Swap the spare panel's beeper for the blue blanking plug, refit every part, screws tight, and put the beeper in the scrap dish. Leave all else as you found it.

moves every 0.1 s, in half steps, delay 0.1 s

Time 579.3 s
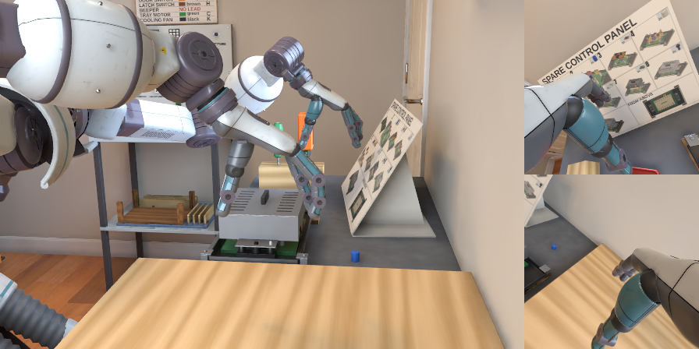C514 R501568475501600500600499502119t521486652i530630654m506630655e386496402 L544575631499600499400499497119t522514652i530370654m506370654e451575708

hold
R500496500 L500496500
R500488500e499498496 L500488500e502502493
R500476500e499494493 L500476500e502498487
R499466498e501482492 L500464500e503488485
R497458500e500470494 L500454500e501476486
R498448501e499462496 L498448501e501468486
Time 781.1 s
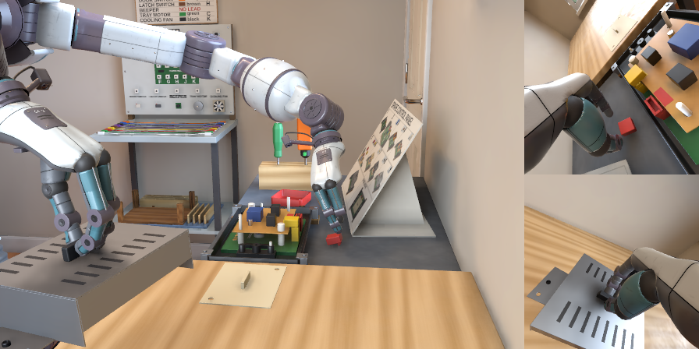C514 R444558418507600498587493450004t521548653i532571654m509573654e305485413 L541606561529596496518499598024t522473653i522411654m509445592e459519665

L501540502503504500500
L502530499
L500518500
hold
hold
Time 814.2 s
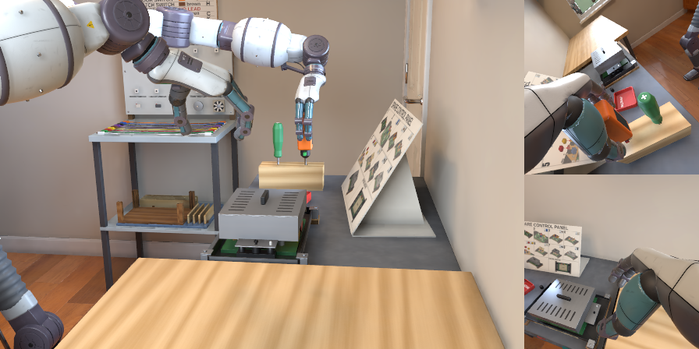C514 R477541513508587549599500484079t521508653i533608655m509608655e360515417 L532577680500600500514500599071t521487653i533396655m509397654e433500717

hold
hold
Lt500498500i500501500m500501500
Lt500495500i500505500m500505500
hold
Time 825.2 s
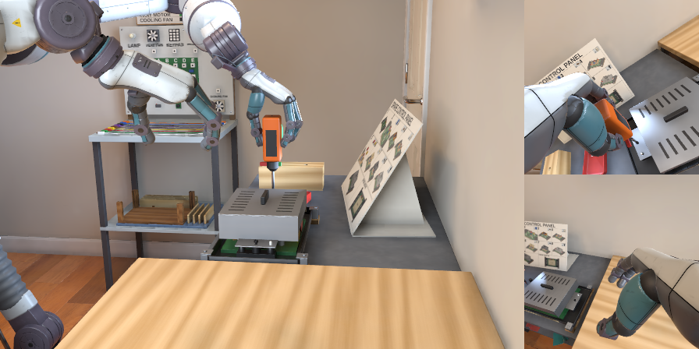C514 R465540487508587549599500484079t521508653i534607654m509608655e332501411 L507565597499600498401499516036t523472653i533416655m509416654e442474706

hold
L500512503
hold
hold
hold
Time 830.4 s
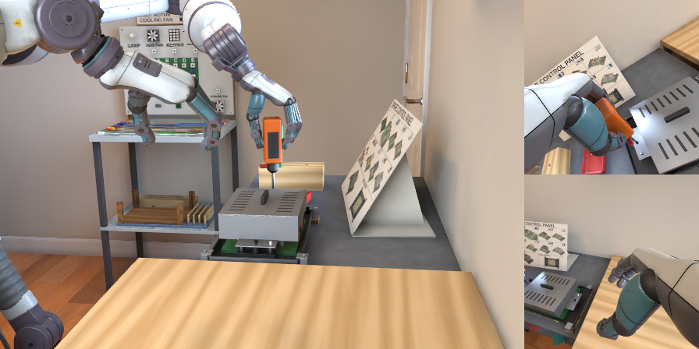C514 R465540487508587549599500484079t521508653i534607654m509608655e332501411 L507566597499600498401499513035t528472653i532414655m508419653e442474705

L501502502502476499500
L501500502502472499500e514496480
L501498502500472500500
L503496503500476500500
L501496502501486502500t493469490i499516496m500515495
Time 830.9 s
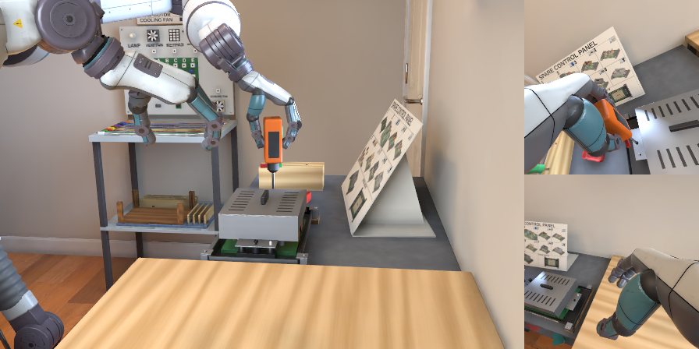C514 R465541487508587549599500484079t521508653i534607654m509608655e332502411 L507566597499600497401499489036t519471653i534415654m509415654e445475701

hold
L498492501t497469490i499515496m500517494
L498488501
L500484500t498469490
L499480498
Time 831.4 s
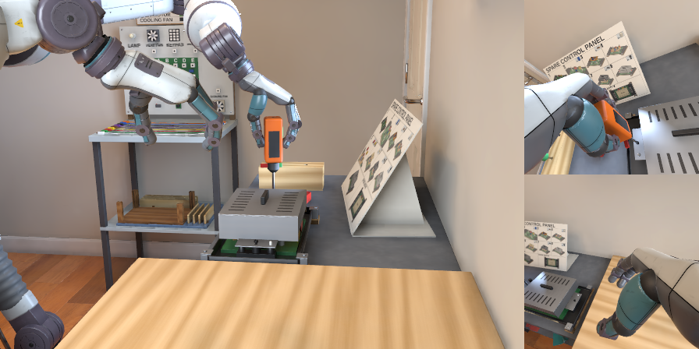C514 R465541487508587549599500484079t521508653i534607654m509608655e332502411 L507566597499600498402498482035t516471653i535416655m510414654e447475699

Lt508468490i497516495m498516494
hold
hold
hold
hold
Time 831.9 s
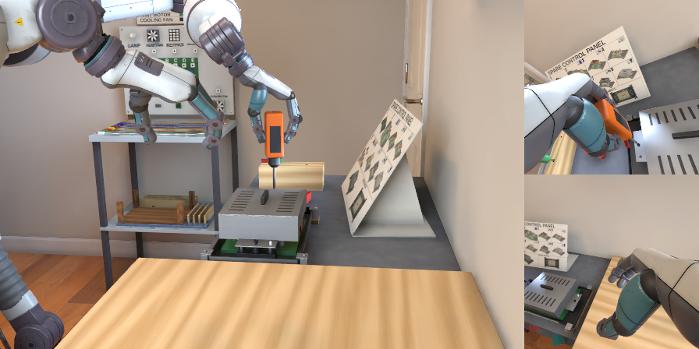C514 R465540487508587549599500484079t521508653i534607654m509608655e332501411 L507563597499600498401499483036t519471653i534416655m509414654e446473700

L501502502500500500500
L501492502t503468491
L498474501e496484501
L497446500e491472505
L497418500e485456507
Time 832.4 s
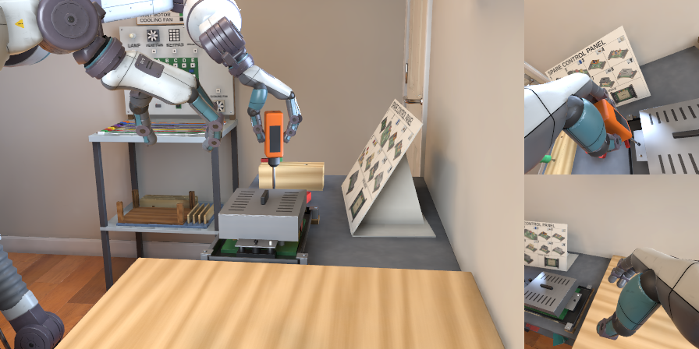C514 R465541487508587549599500484079t521508653i534607654m509608655e332501411 L507562597499600498401499483036t519471653i534416655m509414654e446473700

L498398494e485452504
L498386486500502500500e487448498
L494394465501506502500e497448481
L489404438501510502500
L485432411501514502500
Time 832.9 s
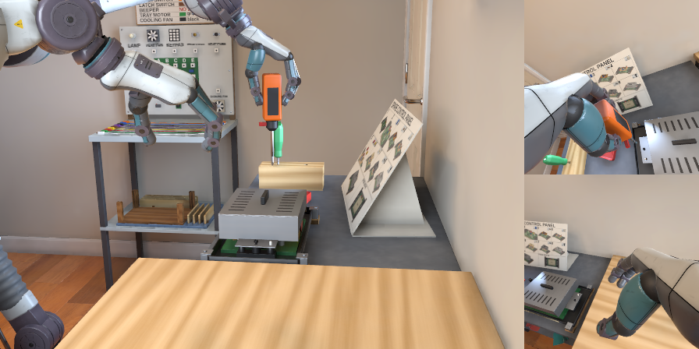C514 R465541487508587549599500484079t521508653i534607655m509608655e332502411 L507537594499600498401499485036t519471653i534416655m509415654e443461700

L483462394500516500500t502468490e535474423
L484484385500518500500e538480415
L483492381500518500500e538486412
L481500382500518500500e538492405
L480500383499518498500e531492410
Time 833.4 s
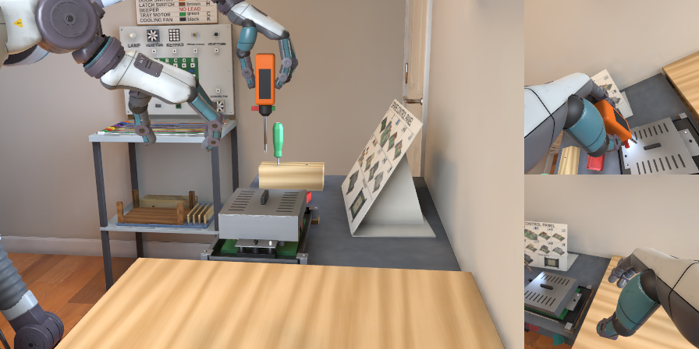C514 R465541487508587549599500484079t521508653i534607654m509608655e332501411 L502528568498600499400498499036t518471653i534416654m509414654e451454681

L482506386499518498500e528498413
L482528392499516498500e530514412
L485558408499514498500e529530420
L490586432498510501500e526544438
L495602460498506501500e523556457
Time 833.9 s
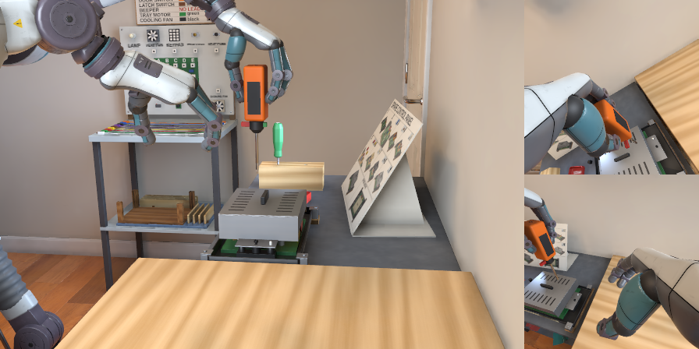C514 R465541487508587549599500484079t521508653i534607654m509608655e332501411 L497534540499600499401499513036t518471653i534416654m509414654e459456658

L499608483e519558476
L499598498e515556487
L500572503e509540495
L500540503499500498500e504522499
L498516501
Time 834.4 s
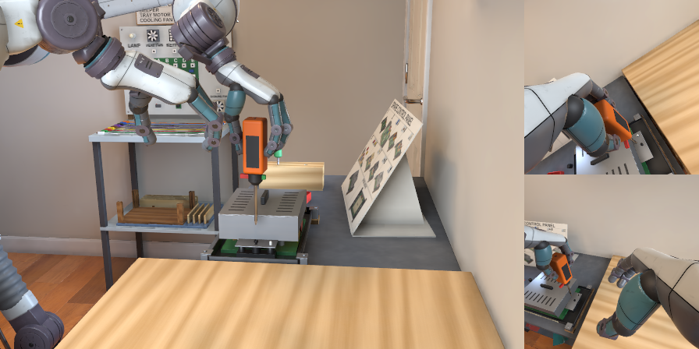C514 R465541487508587549599500484079t521508653i534607654m509608655e332501411 L497558534498600499401498516036t518471653i534416654m509414654e463469650

hold
hold
hold
L496504498499500498500
L493510495497500497500
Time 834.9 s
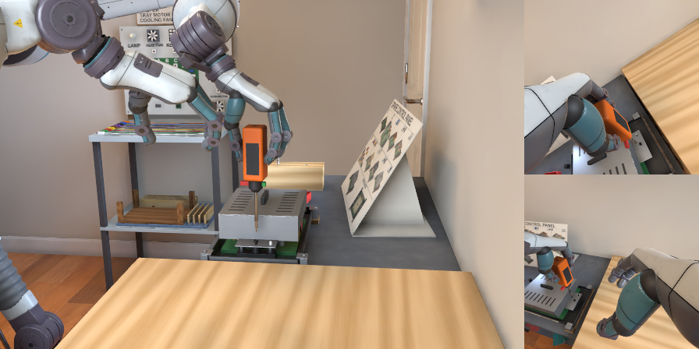C514 R465541487508587549599500484079t521508653i534607655m509608655e332501411 L497560534499600499401499516036t518471653i534416654m509414654e464470650

L495516497496500498500
L499518498t502468491m499516495
L501518502
L500518500
L500514500
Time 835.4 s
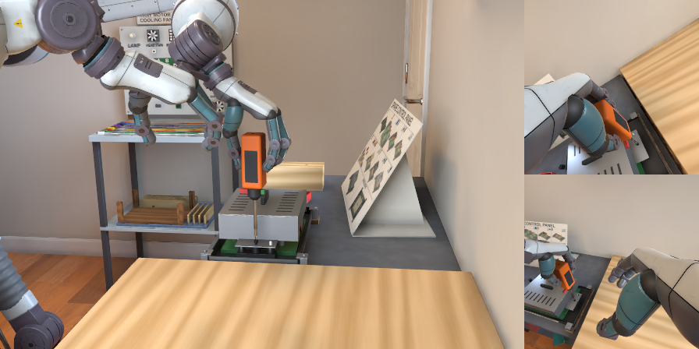C514 R465541487508587549599500484079t521508653i534607654m509608655e332501411 L496565533500600497401500516036t517471653i534416654m509414654e464473650

L499514498e500500494
L500514500e500500494
hold
hold
L500514503
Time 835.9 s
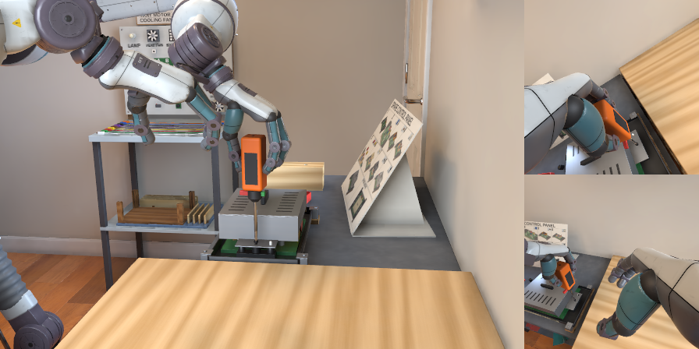C514 R465541487508587549599500484079t521508653i534607654m509608655e332501411 L496565533500600496401501516035t516471653i534417654m509414654e464473650

hold
L498514501
hold
L500514500
hold
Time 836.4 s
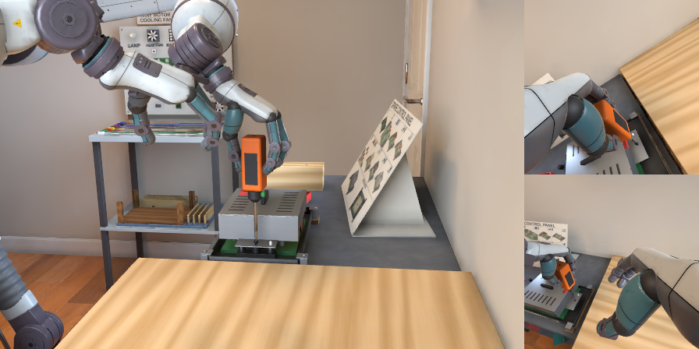C514 R465541487508587549599500484079t521508653i534607654m509608655e332501411 L496565533500600496401501516035t516471653i534417654m509414654e464473650

hold
hold
hold
hold
hold
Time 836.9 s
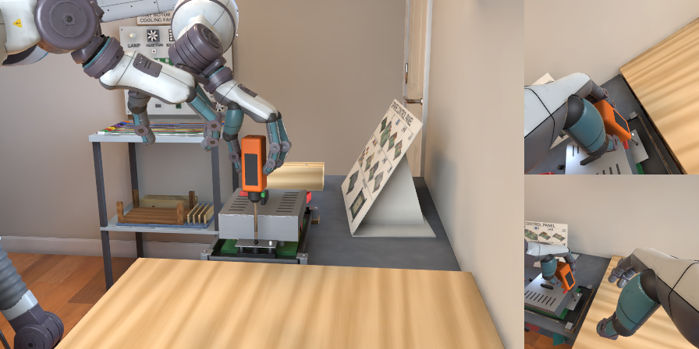C514 R465541487508587549599500484079t521508653i534607654m509608655e332501411 L496566533500600496401501516035t516471653i534417654m509414654e464473650

L498514501
hold
hold
hold
Lt505468491i498515496
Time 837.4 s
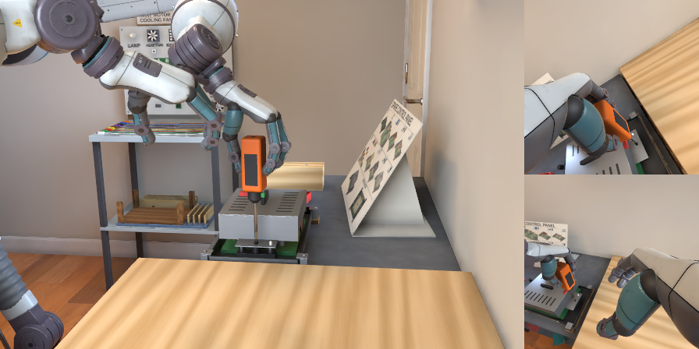C514 R465540487508587549599500484079t521508653i534607654m509608655e332501411 L496566533500600496401501516035t516471653i534417654m509414654e464473650

hold
hold
hold
hold
L501512502
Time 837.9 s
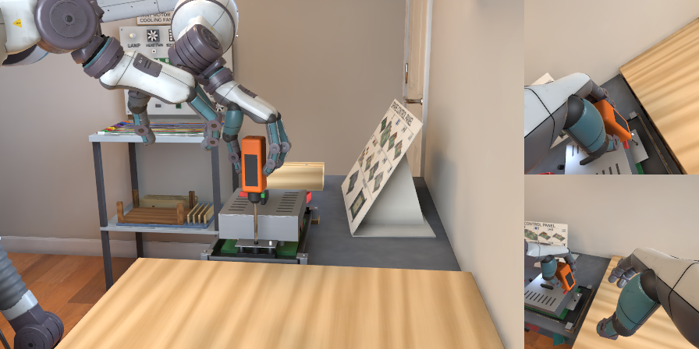C514 R465540487508587549599500484079t521508653i534607654m509608655e332501411 L496566533500600496401501516035t516471653i533417654m509414654e464473650

hold
L500512500
hold
L498512501
hold
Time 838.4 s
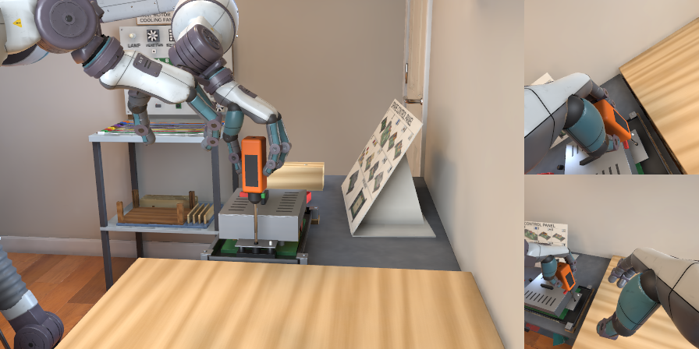C514 R465540487508587549599500484079t521508653i534607654m509608655e332501411 L496566533500600496401501516035t516471653i533417654m509414654e464474650

hold
L500512500
hold
hold
hold
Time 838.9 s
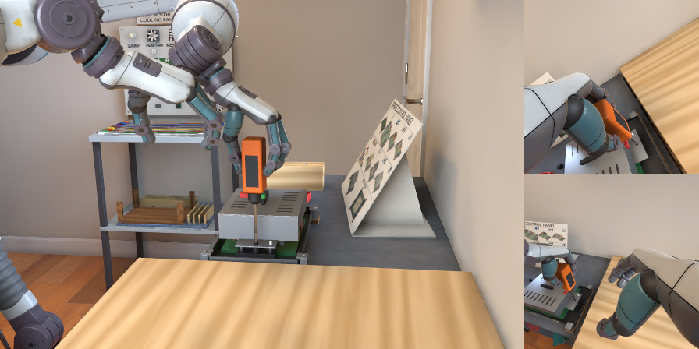C514 R465540487508587549599500484079t521508653i534607654m509608655e332501411 L496566533500600496401501515036t518471653i533416655m509415654e464474650

hold
Lt499467490m499513495
hold
Lt494467490i499517495m500511496
hold
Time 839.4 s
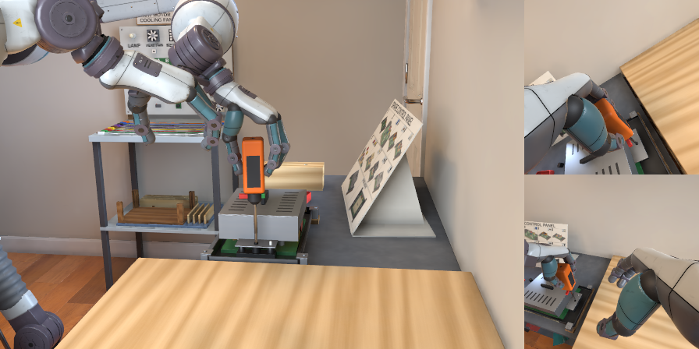C514 R465540487508587549599500484079t521508653i534607654m509608655e332501411 L496566534500600496401500514036t525472653i532415655m508418653e464474650

Lt491467489i500518495
hold
Lt489467489m500510497
hold
hold
Lt487467489
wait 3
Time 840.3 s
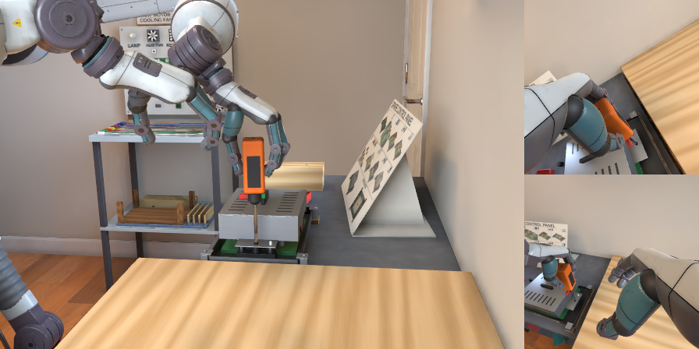C514 R465540487508587549599500484079t521508653i534607654m509608655e332501411 L496566533500600496401500513036t524472653i533415655m509418654e464474649

L500512500500504500500
L500508500500496500500
L500506500502484499500
L500504500502476499500t487467489i499517495
L500502500500472500500e504504473
L501500502500472500500
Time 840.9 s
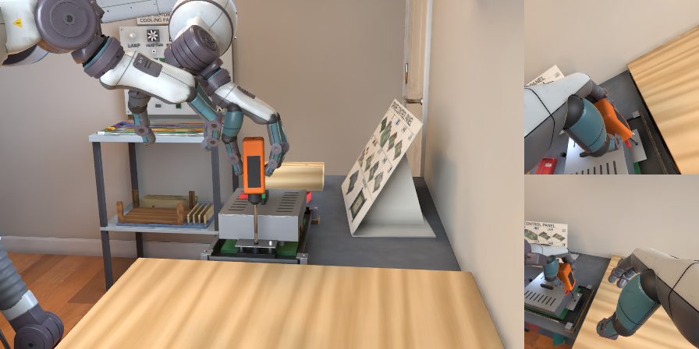C514 R465541487508587549599500484079t521508653i534607654m509608655e332501411 L496566533501600497400501501036t519471653i534415655m509415654e465475646

L501498502500476500500
L501498502500486500500t496469490i499515496m500515495
L500496500
L498494501
L498490501501504502500t500469491i498513496m499516495
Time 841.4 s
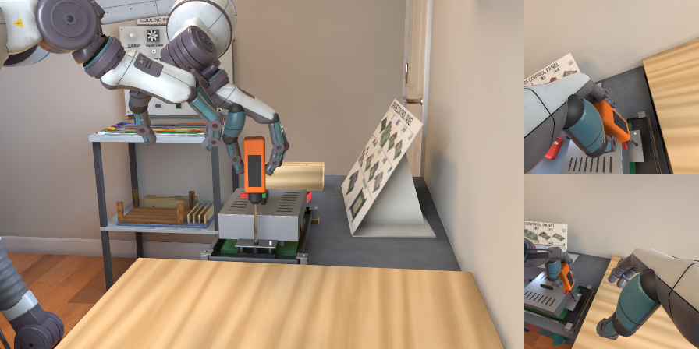C514 R465540487508587549599500484079t521508653i534607654m509608655e332501411 L496566533501600497402501482035t512471652i534418654m510413655e465476641

L498486501
L499482498e497484500
L497482500
L497482500t511468491i498515496m498517494
hold
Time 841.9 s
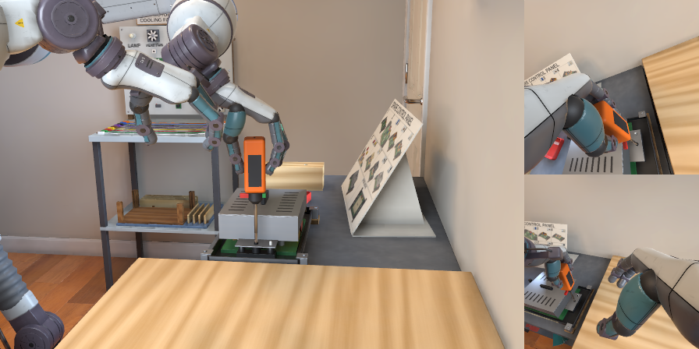C514 R466541487508587549599500484079t521508653i534607654m509608655e332501411 L496566533501600497402500483035t512471652i534417654m510413655e465474641

hold
hold
hold
L503504500500500500500
L501506502t504467490
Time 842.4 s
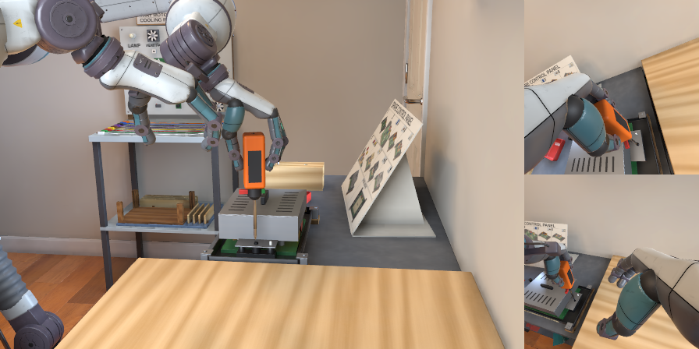C514 R465541487508587549599500484079t521508653i534607654m509608655e332501411 L496564533501600497401500484036t518471653i534416655m509414655e465473641

hold
hold
Lt503468490
L500500500
hold
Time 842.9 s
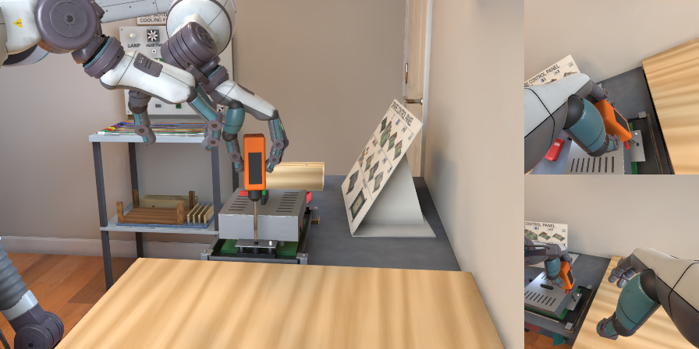C514 R465541487508587549599500484079t521508653i534607654m509608655e332501411 L496565534501600497401500484036t517471653i534417655m509414655e465474641

L500502500500494500500
L498506501500486500500
L497510500500480500500t503468490
L499508498500478500500
L500502500500482500500
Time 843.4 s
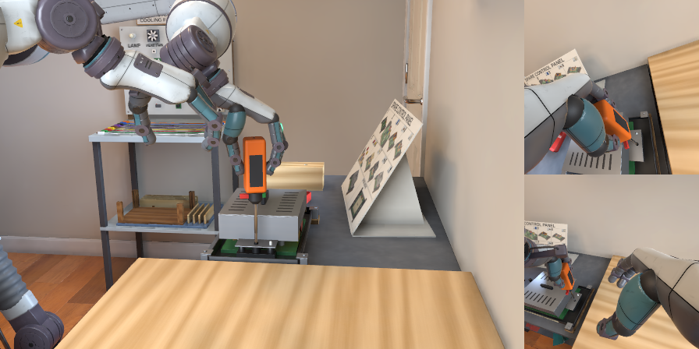C514 R465541487508587549599500484079t521508653i534607654m509608655e332501411 L496566534501600497404500474035t516471653i534417655m509414655e465476639

L500500500
L500496500e499492493
L500488500t503468490
L500486500
hold
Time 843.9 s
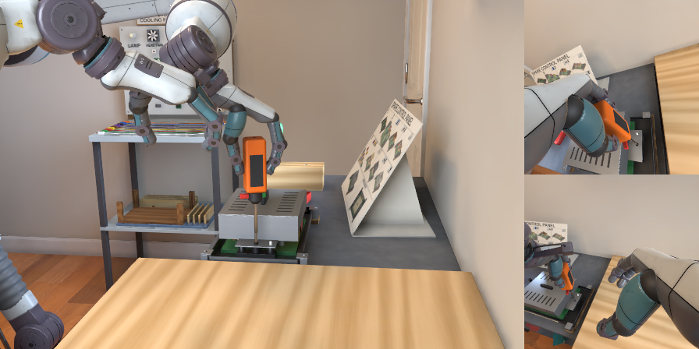C514 R465541487508587549599500484079t521508653i534607654m509608655e332501411 L496566534501600497405500468035t514471652i534417655m509414655e466475637

hold
hold
hold
hold
hold
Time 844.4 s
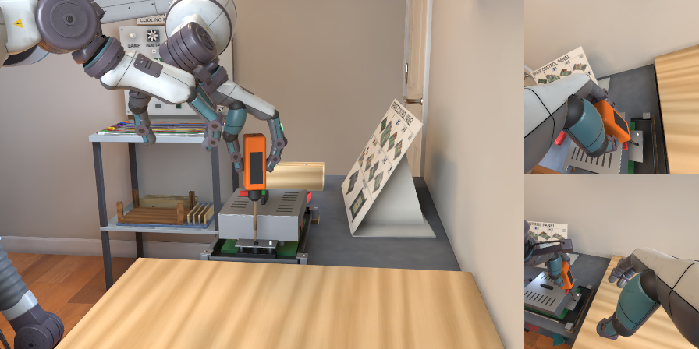C514 R465541487508587549599500484079t521508653i534607654m509608655e332501411 L496565534501600497405500468035t514471652i534418655m510414655e465475637

L500494500
L499490498
hold
hold
hold
L500484500
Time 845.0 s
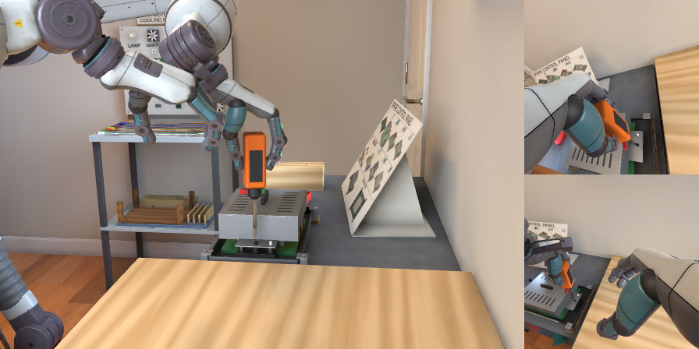C514 R465541487508587549599500484079t521508653i534607654m509608655e332501411 L496564533501600497405500468035t514471652i534418655m510414655e465474637

R500500503 L498466501
R504498515502500499500 L498438501e494464508
R510500533504500499500 L500418503e491452511
R519500563506502498500 L501400510499502498500e488444523
R527502587507502499500 L500402521496506501500e486450546
